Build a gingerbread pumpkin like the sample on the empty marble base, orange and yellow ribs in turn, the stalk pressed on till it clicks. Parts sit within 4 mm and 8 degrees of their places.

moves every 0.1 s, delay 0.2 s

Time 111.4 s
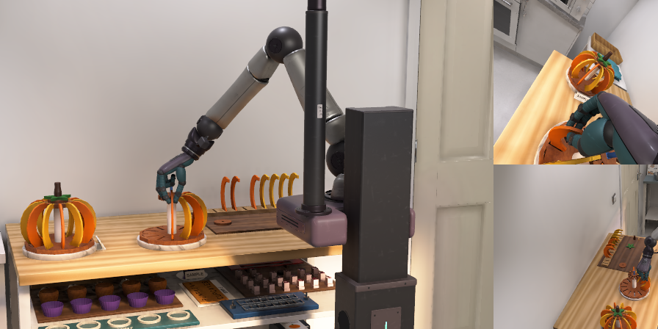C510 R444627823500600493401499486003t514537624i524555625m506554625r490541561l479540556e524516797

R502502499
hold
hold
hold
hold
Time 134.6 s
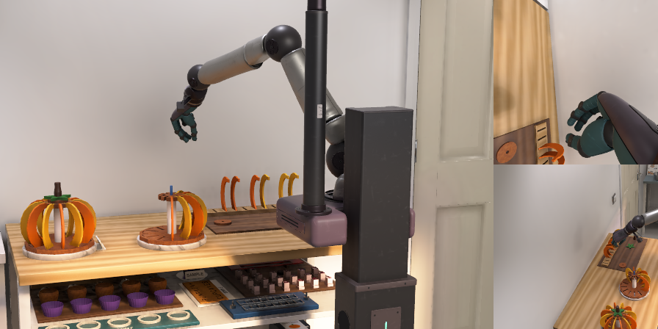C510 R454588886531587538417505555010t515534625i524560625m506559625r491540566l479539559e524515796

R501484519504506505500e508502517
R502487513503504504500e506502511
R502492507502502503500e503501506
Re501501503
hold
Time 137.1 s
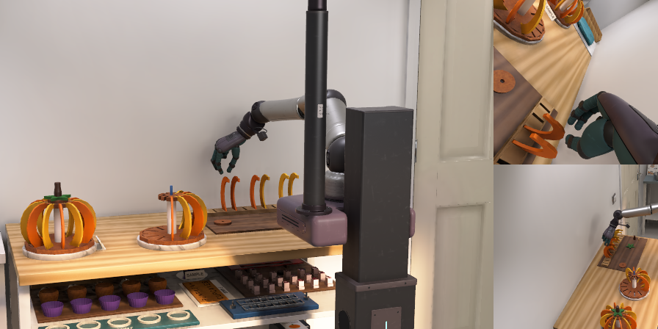C510 R480623931489594533405500468014t515532625i524561625m506561625r491540566l479539559e561562854

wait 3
R500499498
hold
hold
R500499499
hold
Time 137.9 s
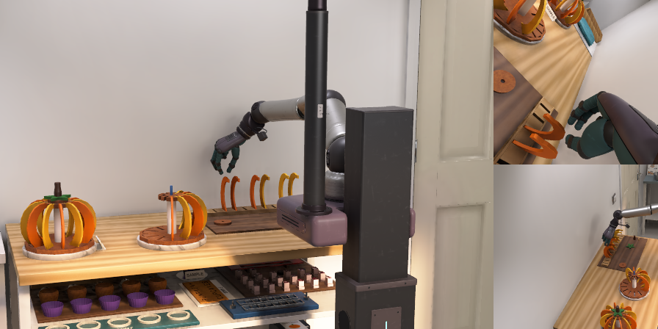C510 R480624931489594533405500468014t515532625i524561625m506561625r490540566l479539559e561562854

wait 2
R501508499
R501517499500500499500
R501523499
R500523499
R500516499
hold
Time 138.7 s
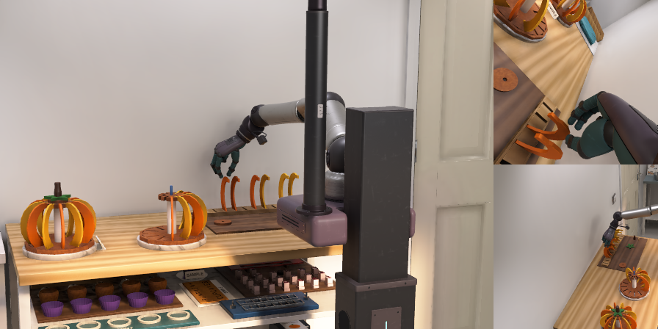C510 R480628931489594533405500468014t515532625i524561625m506561625r491540566l479539559e560564855

R501503499
Rt500507500i500495500m500495500
hold
Ri500495500m500495500
Rt500506500i500494500m500494500
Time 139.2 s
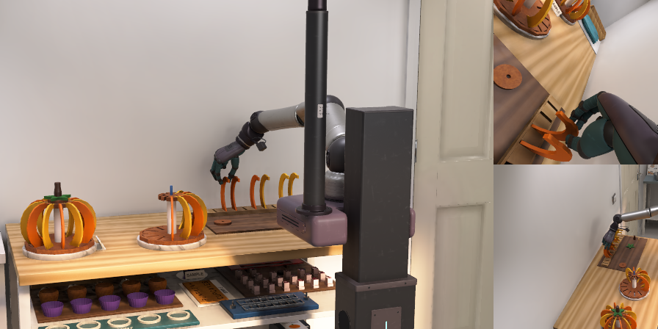C510 R480632931490594533405501468012t515533625i524561625m506560626r490540566l479539559e560566855

Rt500501500i500494500m500499500
Rt501506498i499498499m500498499
Rm500499498r500500498l500500498
Ri499500499r500500497
Rl501500497
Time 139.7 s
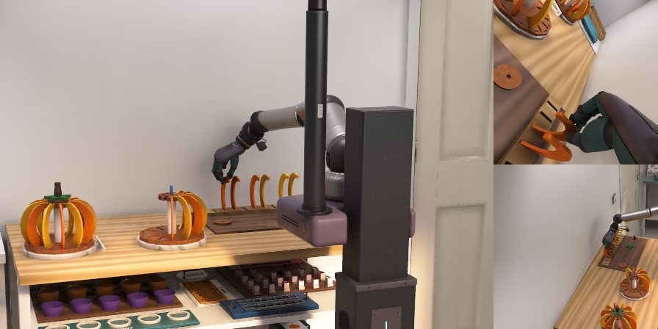C510 R480632931490594533405501468003t515538625i524555626m506556626r490540566l479539559e560566855

Rr499501498
hold
hold
R500489498
R499480495
R493475487499501500500
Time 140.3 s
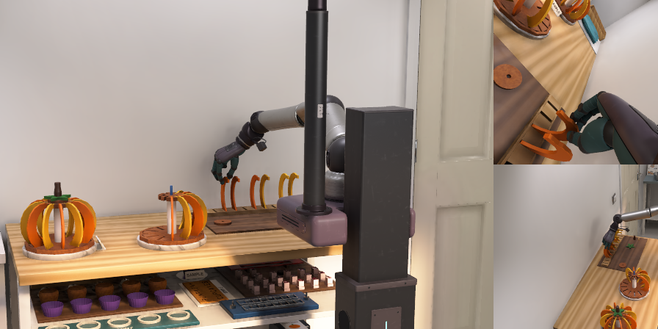C510 R480632931490594533405501468003t515539625i524557626m506557626r490541562l479539556e560566855

R486477476499502500500
R475481462498504500500
R466485448498505499500e500466487
R460487438497505499500e495464484
R457487433497506499500
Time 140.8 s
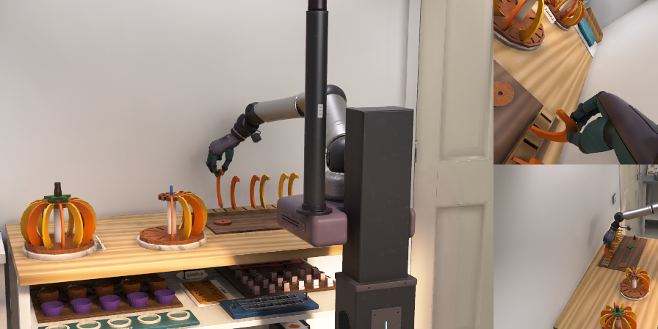C510 R473624921491595531404500471003t515539625i524557626m506557626r490541562l479539556e561555851

R456487431496506499500
R455488430496506499500
R455488430496506500500
R455489430497506500500
R457491430497506500500
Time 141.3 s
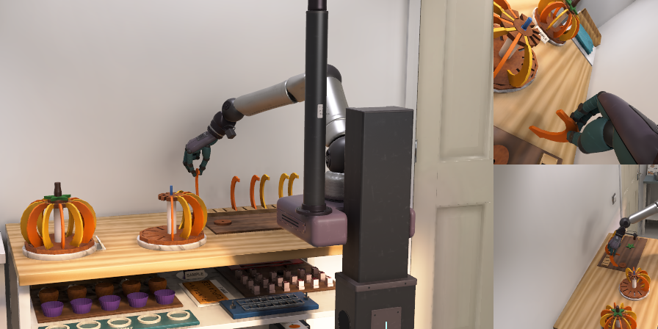C510 R456619896495596528402501479003t515539625i524557626m506557626r490541562l479539556e556542845

R461496433497506499500
R472506444497506499500
R484516459497505500500
R494522475
R500522486
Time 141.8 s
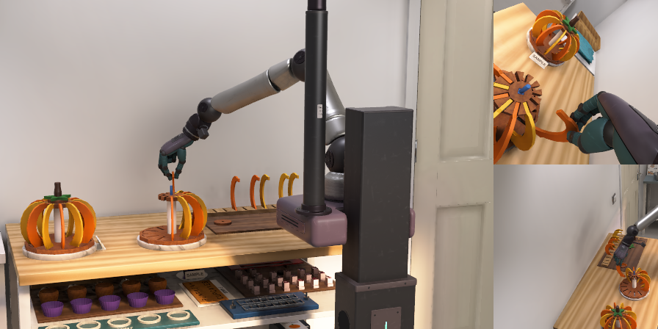C510 R441618870498597524401501487003t515539625i524557626m506557626r490541562l479539556e543530833

R501515493
hold
hold
hold
hold
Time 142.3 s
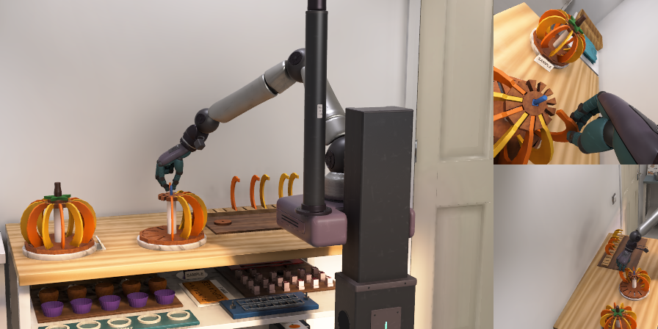C510 R440625865498597522401501489003t515539625i524557626m506557626r490541562l479539556e540531832

hold
hold
R502499500
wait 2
R503501500498499501500
R504502500497498503500
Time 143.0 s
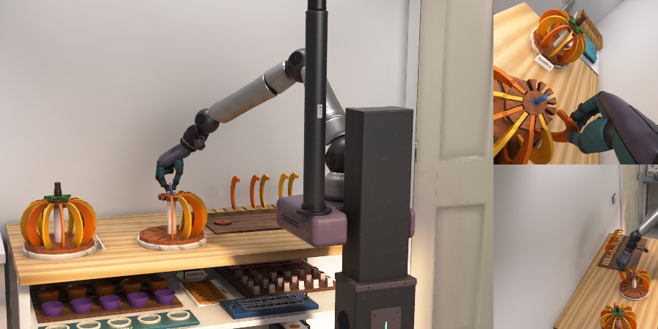C510 R440625865498597522401501489003t515539625i524557626m506557626r490541562l479539556e540531832

R504503500497498503500
hold
R501501499499499501500
hold
R501502500
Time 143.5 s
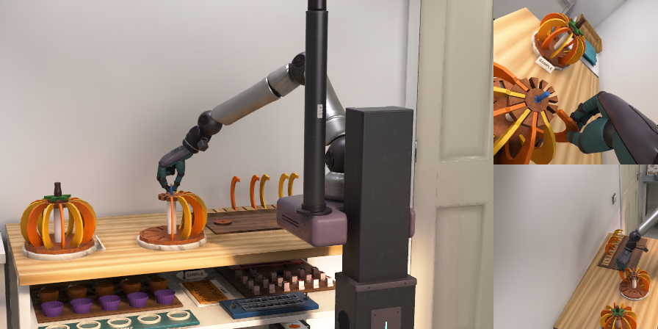C510 R440626865495598519401498487003t515539625i524557626m506557626r490541562l479539556e543533835

R502502500
R502502500
R502502499
hold
hold
R502499500
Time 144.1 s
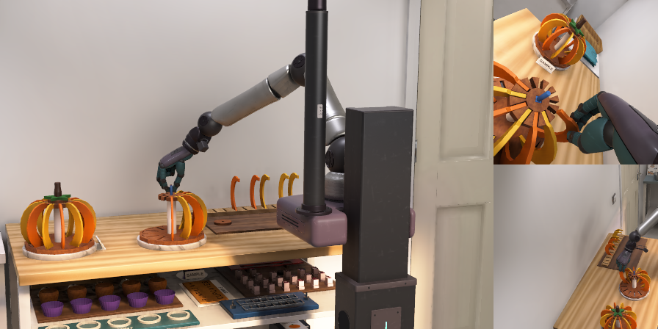C510 R440627865495598519401497486003t515539625i524557626m506556625r490541562l479539556e543534835

R502497500
R502495500
R502495499
R501495499
hold
R501498499
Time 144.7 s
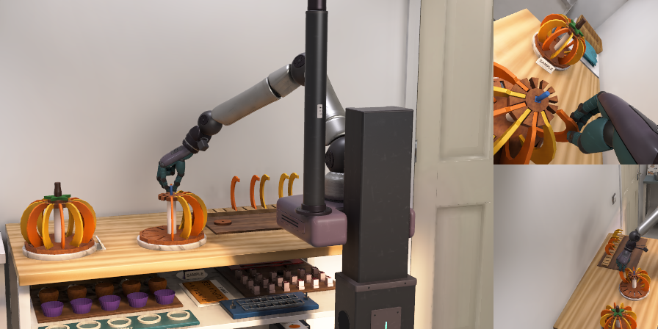C510 R440626865495598519401498486003t515539625i524557626m506557625r490541562l479539556e543533835

hold
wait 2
R501500499
hold
R501501500
R501501500
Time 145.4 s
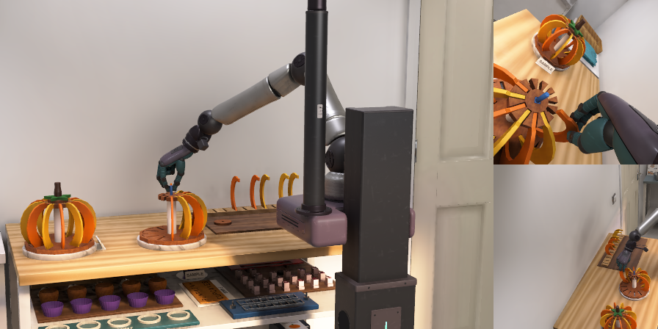C510 R440626865495598519401498486003t515539625i524557626m506557625r490541562l479539556e543533835

R501501500
R502502499
R502502499
R502502499
R501502499
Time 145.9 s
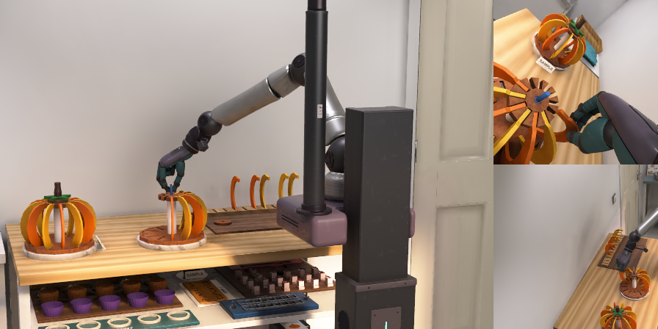C510 R440627865495598519401498486003t515539625i524557626m506557625r490541562l479539556e543534835

R501502499
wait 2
R502499500
R502497500
R502495499
R502495499
hold
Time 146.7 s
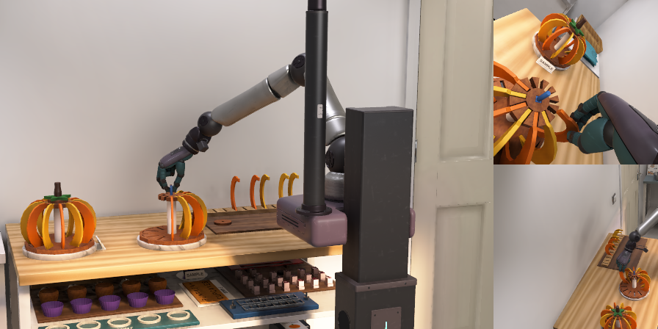C510 R440627865495598519401498486003t515539625i524557626m506557625r490541562l479539556e543534835

R501497499
hold
hold
hold
hold
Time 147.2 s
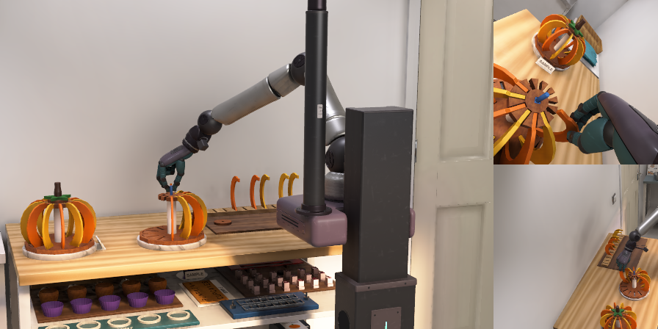C510 R440626865495598519401498486003t515539625i524557626m506557625r490541562l479539556e543533835

R502500500501500500500
hold
R502501499
R501501499
R501501499
R501501499
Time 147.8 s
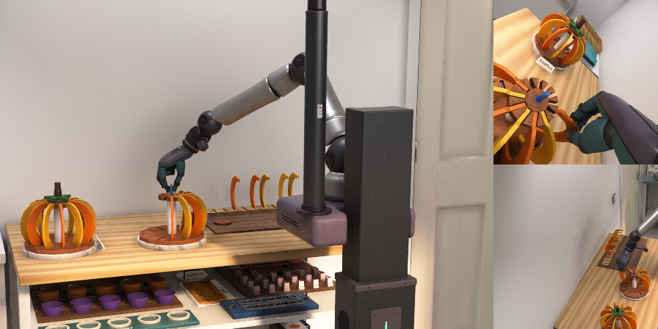C510 R440627865495598520401498486003t515539625i524557626m506557625r490541562l479539556e543533835

R501502499
R501502499
R502502499
R502502499
hold
hold
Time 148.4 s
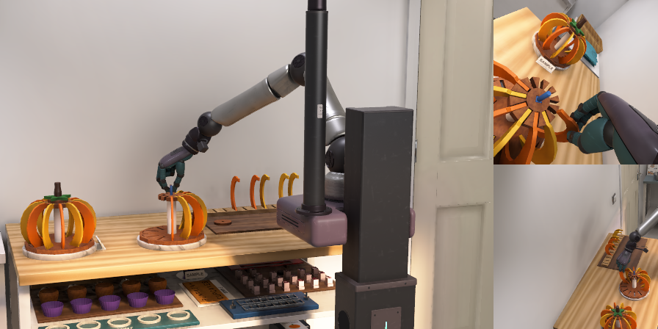C510 R440627865495598520401498486003t515539625i524557626m506556625r490541562l479539556e542533835

R502499500
R502497500
R502495500
R502495499
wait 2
R501498499
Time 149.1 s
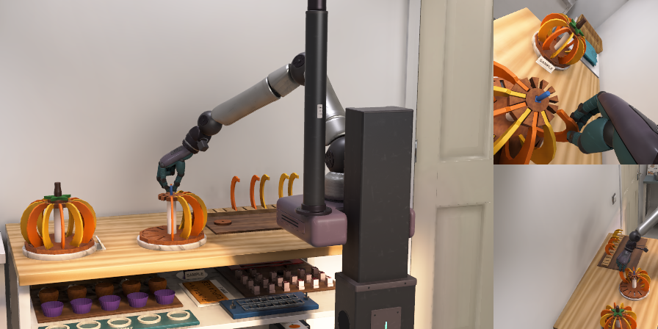C510 R440626865495598520401498486003t515539625i524557626m506557625r490541562l479539556e543533835

hold
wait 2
R501500500501500501500
hold
R501501499
R502501499
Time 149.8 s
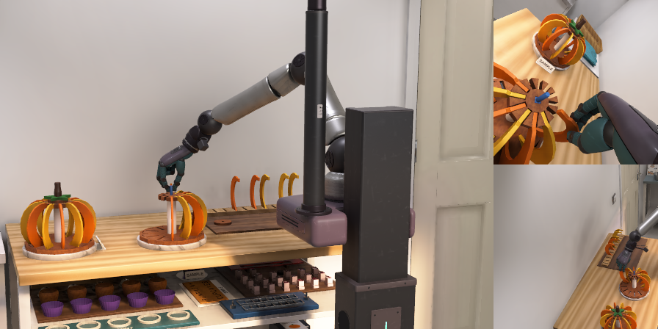C510 R440626865495598520401497486003t515539625i524557626m506557625r490541562l479539556e543533835

R502501499
R501502499
R501502499
R501502499
R502502499
